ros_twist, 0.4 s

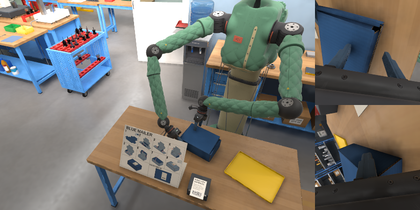R 783 -80 57, 1 82 -58, 0 -58 -82, 0. L 620 -60 107, 28 0 -96, -96 1 -28, 73. Base. Camera 1587 369 1212, -58 -48 -65, -61 79 -4

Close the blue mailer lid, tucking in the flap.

right_twist: {linear: {x: 0.000, y: 0.000, z: 0.000}, angular: {x: 0.00, y: 0.00, z: 0.00}}
right_gripper: {position: 0.000}
left_twist: {linear: {x: -0.018, y: 0.000, z: -0.038}, angular: {x: 0.01, y: 0.48, z: 0.00}}
left_gripper: {position: 0.073}
cmd_vel: {linear: {x: 0.000, y: 0.000}, angular: {z: 0.000}}
